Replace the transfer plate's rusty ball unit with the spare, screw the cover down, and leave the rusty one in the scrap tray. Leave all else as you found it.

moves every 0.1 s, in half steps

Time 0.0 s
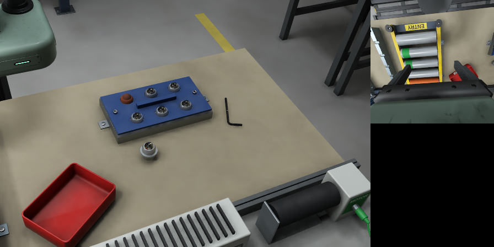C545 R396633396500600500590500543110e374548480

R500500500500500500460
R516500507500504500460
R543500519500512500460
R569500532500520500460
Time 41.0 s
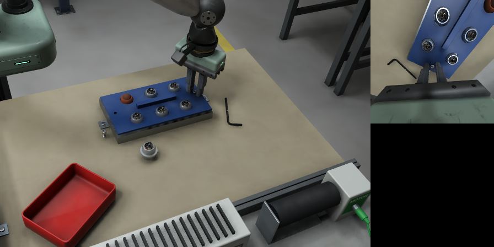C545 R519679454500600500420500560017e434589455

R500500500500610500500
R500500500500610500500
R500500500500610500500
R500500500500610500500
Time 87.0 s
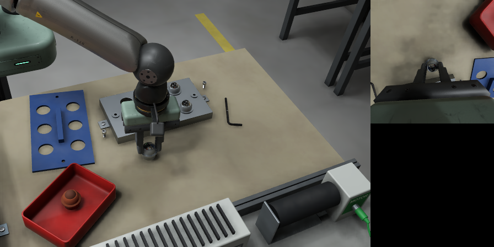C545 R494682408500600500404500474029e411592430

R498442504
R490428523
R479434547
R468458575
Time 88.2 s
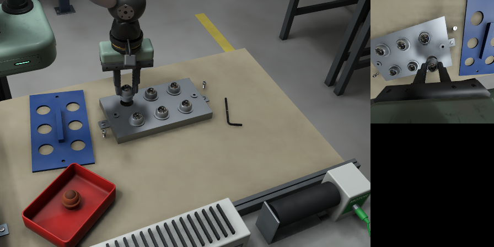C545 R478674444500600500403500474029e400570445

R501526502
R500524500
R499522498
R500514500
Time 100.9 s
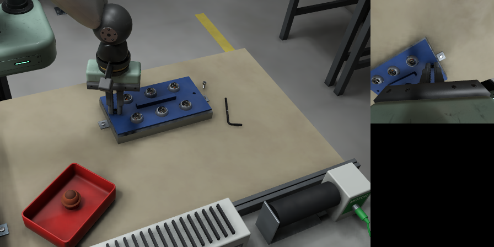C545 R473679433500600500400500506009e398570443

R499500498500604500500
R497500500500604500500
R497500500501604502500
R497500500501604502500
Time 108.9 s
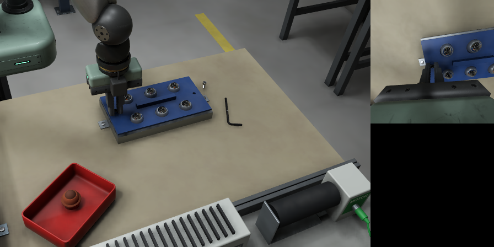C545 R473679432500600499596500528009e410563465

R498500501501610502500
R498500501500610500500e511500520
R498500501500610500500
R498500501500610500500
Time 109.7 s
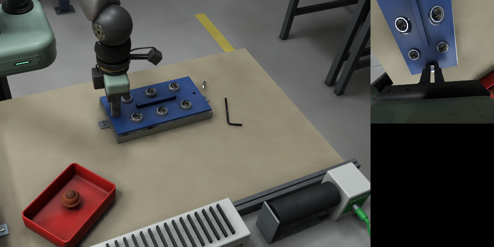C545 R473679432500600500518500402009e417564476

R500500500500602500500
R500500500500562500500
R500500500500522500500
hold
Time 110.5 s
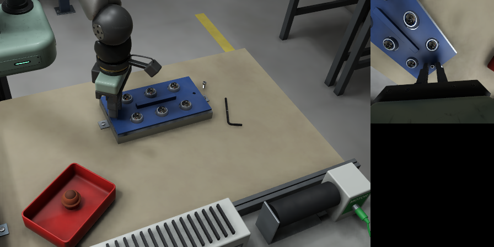C545 R473679432500600500487500401016e419564478

R500500500500400500500
R500500500500392500500
R500500500500390500500
R500500500500390500500
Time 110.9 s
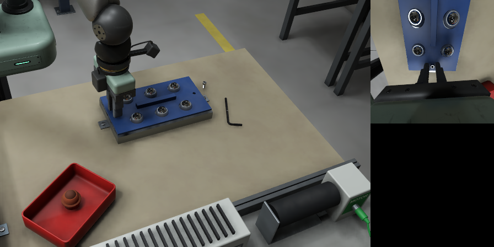C545 R473679432500600500562500421016e415563473

R500500500500390500500
R500500500500390500500
R500500500501390502500
R500500500501390502500
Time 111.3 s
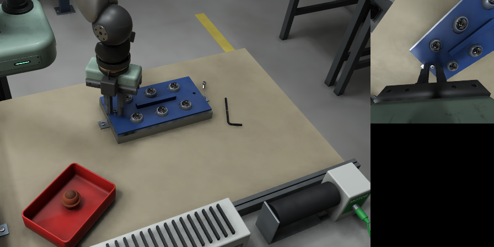C545 R473679432500600500600500493016e412563468

R500500500500390500500
R500500500500390500500
R500500500500390500500
R500500500500390500500
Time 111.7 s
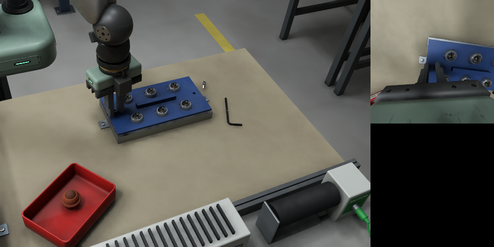C545 R473679432500600500572500570016e408564462

R500500500500392500500e481506467
R500502500500392500500
R499500498500390500500
R498500501500390500500
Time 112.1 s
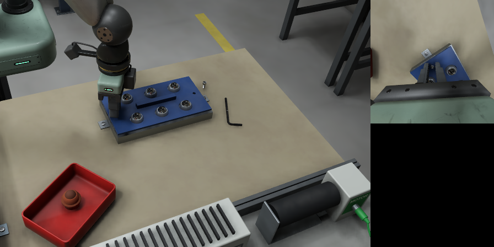C545 R473679432500600500497500600016e404565455

R500500500501390502500
R500500500500390500500
R500500500500390500500
R500500500500390500500
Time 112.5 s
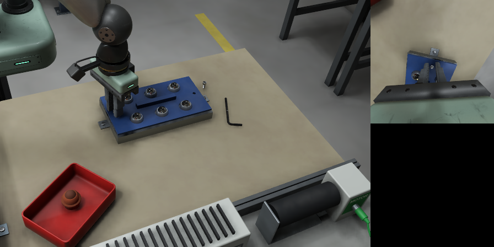C545 R473679433500600500423500564016e401568448

R502502499500390500500
R500502500500390500500
R500500500500390500500
R500500500500390500500
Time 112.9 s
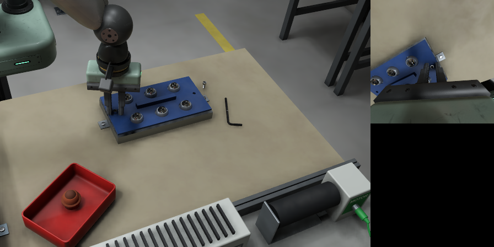C545 R473679432500600500401500486016e397572441

R500500500500398500500
R500500500500438500500
R500500500500478500500
hold
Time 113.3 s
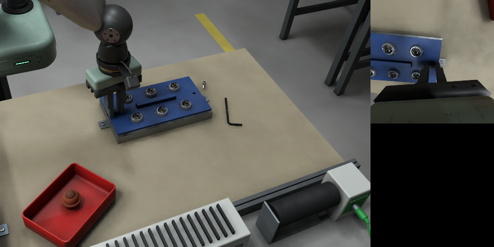C545 R473679432500600500420500441016e395575436

hold
R500500500500524500484e501498502
R500500500500552500500
R500500500500578500500
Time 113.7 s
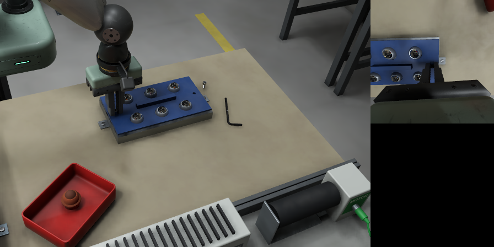C545 R473679432500600500410500457009e395574437

R500500500500598500500
R497500500500608500500
R497500500500610500500
R497500500500610500500
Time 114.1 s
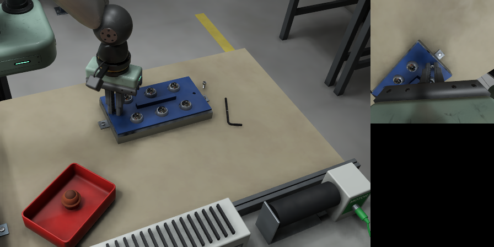C545 R473679432500600500406500533009e399569445

R497500500500610500500
R497500500500610503500
R497500500500610503500
R497500500500612500500
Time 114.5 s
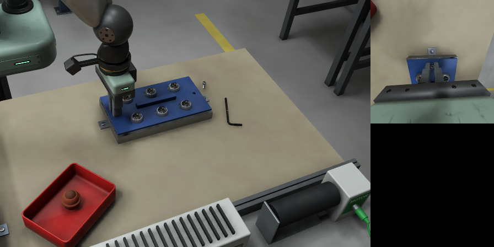C545 R473679432500600500461500592009e403566452

R497500500500610500500
R497500500501610502500
R497500500501610502500
R497500500498610501500
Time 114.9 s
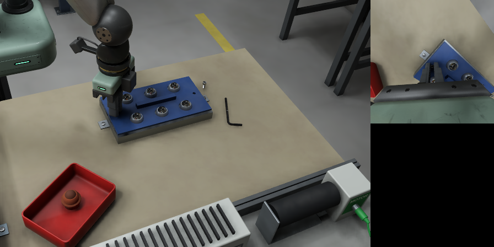C545 R473679432501600500543500590009e407564459

R498500501498610501500
R498500501501610502500
R498500501501610502500
R498500501500610500500
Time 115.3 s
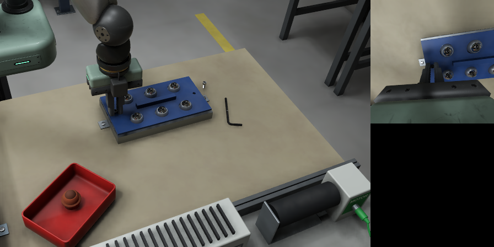C545 R473679432500600500596500528009e411564465

R498500501500610500500
R498500501500610500500
R498500501500610500500e511500520
R498502501500610500500
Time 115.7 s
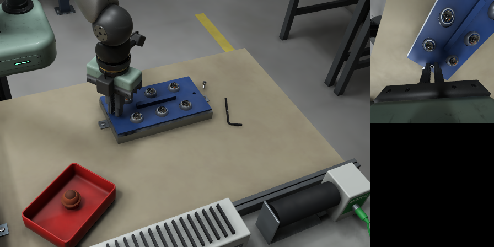C545 R473679432500600500585500448009e414563470

R498502501500610500500
R498502501500610500500
R498502501500610500500
R498502501500610500500
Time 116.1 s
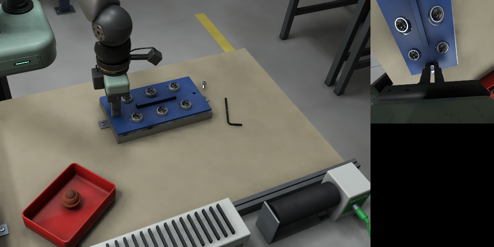C545 R473679432500600500518500402009e417564476

R498502501500602500500
R500500500500562500500
R500500500501522502500
hold
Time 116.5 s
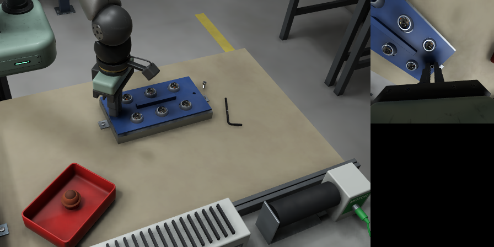C545 R473679432500600500469500405009e420564479

hold
R500500500500476500510
R500500500500448500507
R500500500500420500500
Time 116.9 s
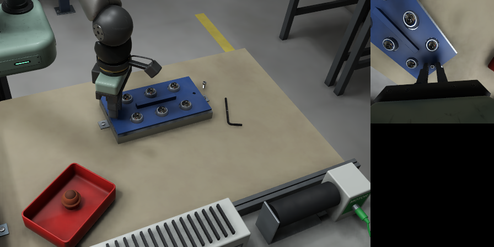C545 R473679432500600500487500401019e419564478

R500500500500402500500
R500500500500392500500
R500500500500390500500
R500500500500390500500
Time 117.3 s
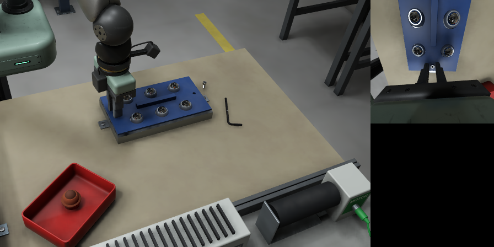C545 R473679432500600500562500421016e415564473

R500500500500390500500
R500500500500390500500
R499500498500390500500
R500500500500390500500
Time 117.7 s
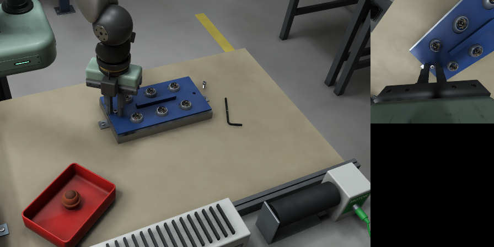C545 R473679432500600499600500493016e412563468

R500500500501390502500
R500502500501390502500
R500502500500390500500
R500500500500390500500
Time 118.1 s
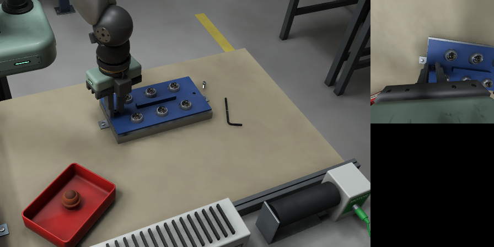C545 R473680432500600500572500570016e409564462

R500500500500390500500e480506465
R500500500500390500500
R499500498500390500500
R498500501501392502500
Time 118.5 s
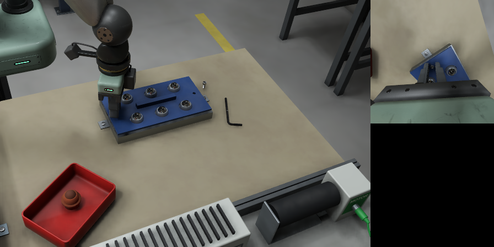C545 R473679432500600500496500600016e404565455

R500500500501392502500
R500500500500390500500
R500500500500390500500
R500500500500390500500
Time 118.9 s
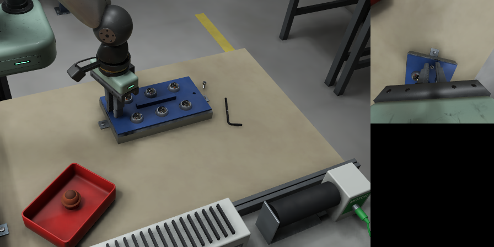C545 R473679432500600500423500564016e401568448

R500500500500390500500
R500502500500390500500
R500500500500390500500
R500500500500390500500
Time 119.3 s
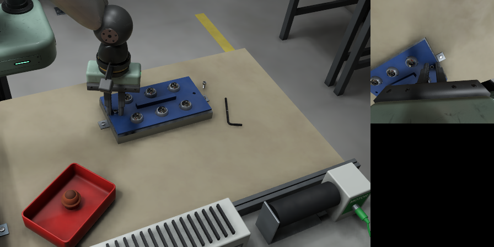C545 R473679432500600500401500486016e397572441

R500500500500398500500
R500500500500436500500
hold
hold
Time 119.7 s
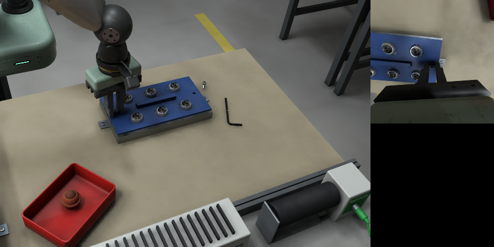C545 R473679432500600499420500441016e395575436

hold
R500502500500524500484
R500500500500550500500e506494511
R500500500500578500500
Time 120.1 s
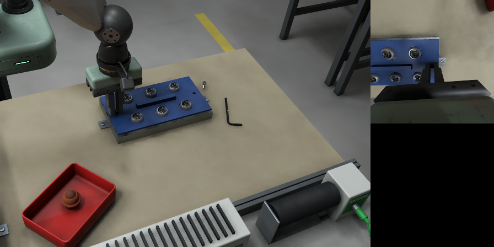C545 R473679433500600500410500456009e395574437

R499500498500600500500
R499500498500608500500
R499500498500610500500
R499500498500610500500
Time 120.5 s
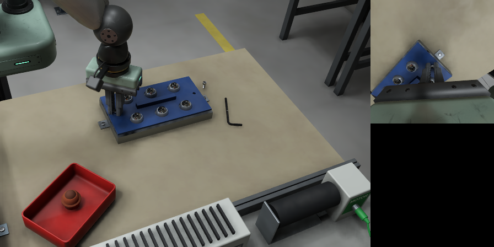C545 R473680433500600500406500533009e399570445

R497500500500610500500
R497500500500610500500
R497500500500610503500
R497500500500610503500
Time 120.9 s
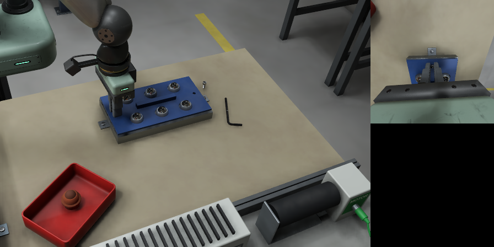C545 R473680432500600500461500592009e403566452

R497500500500610500500
R497500500500610500500
R497500500501610502500
R497500500501610502500
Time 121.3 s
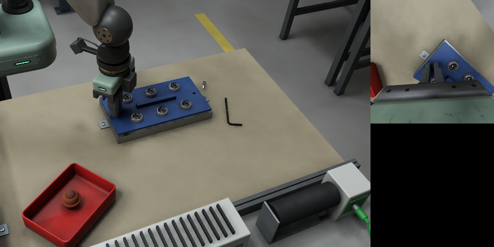C545 R473680432500600500543500590009e407565459

R496500501500612500500
R497500503500610500500
R497500503501610502500
R498500501501610502500
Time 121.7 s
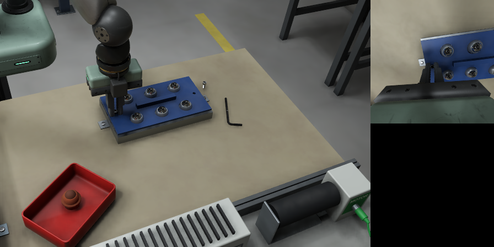C545 R473680432500600500596500529009e411564465

R498500501500610500500
R498500501500610500500
R498500501500610500500
R498500501500610500500
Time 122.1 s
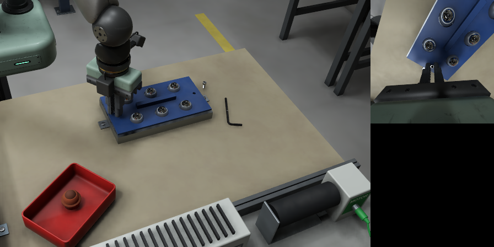C545 R473680432500600500585500448009e414564471

R498500501500610500500e513500520
R498500501500610500500
R498500501500610500500
R500500500500610500500
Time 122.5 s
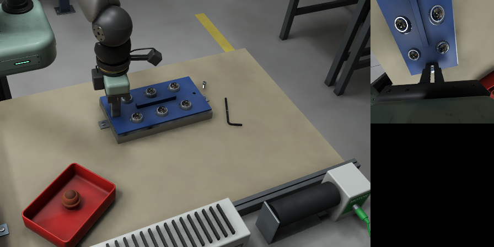C545 R473680432500600500519500402009e417564476

R500500500500602500500
R500500500500564500500
hold
hold
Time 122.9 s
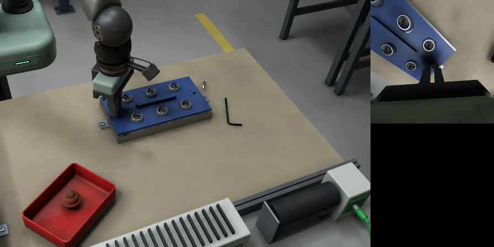C545 R473680432500600500470500405009e420564479

R500500500500500500500
R500500500500496500510
R500500500500476500507
R500500500500452500500
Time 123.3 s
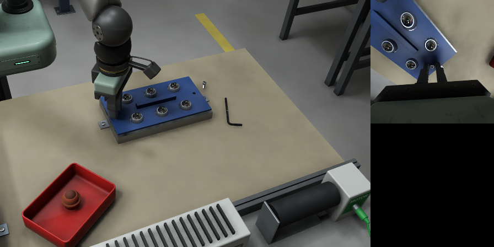C545 R473680432500600500482500402016e419564479

R500500500500424500500
R500500500500402500500
R500500500500392500500
R500500500500390500500
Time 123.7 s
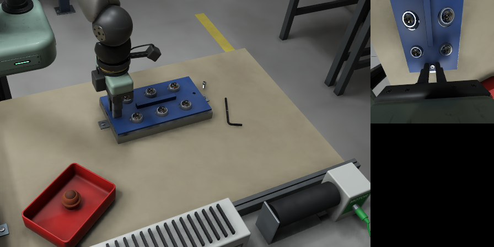C545 R473680432500600500553500415016e416564474

R500500500500390500500
R500500500500390500500
R500500500500390500500
R500500500500390500500
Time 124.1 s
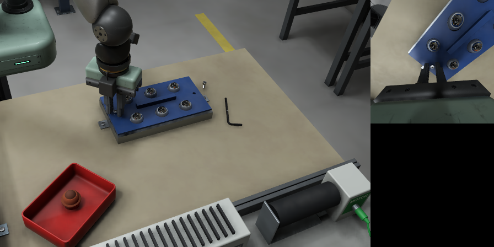C545 R473680432500600500598500483016e413563469

R500500500500390500500
R500500500501390502500
R500500500501390502500
R502500499500398500500
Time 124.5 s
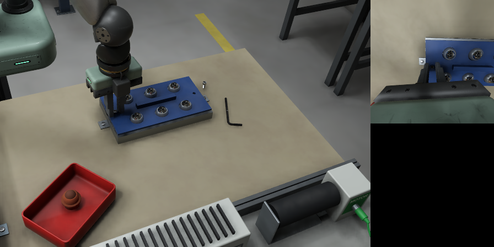C545 R473680432500600500579500561016e410564463

R500498500500438500500
R500500500500478500500
R500500500
hold
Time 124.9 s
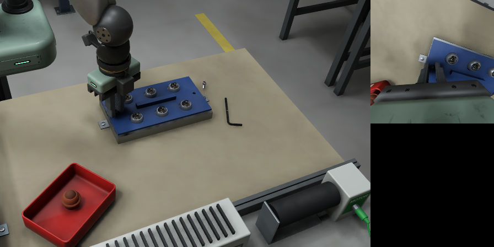C545 R473679432500600500566500575016e408564461

R500500500500506500485
R500500500500524500500
R500500500500548500500
R500500500500576500500
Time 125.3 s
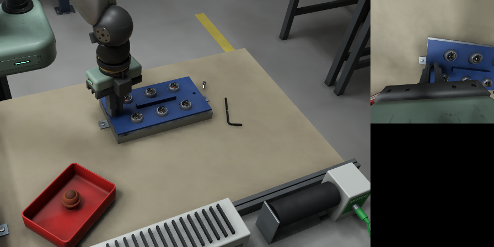C545 R473679432500600500584500555009e409564463

R500500500500598500500
R500500500500608500500e512498521
R499500498500608500500
R499500498500608500500
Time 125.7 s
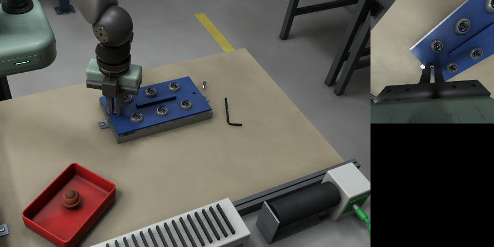C545 R473680433500600500597500478009e412564467

R499500498498608501500
R499500498498608501500
R499500498500610500500
R499500498500610500500
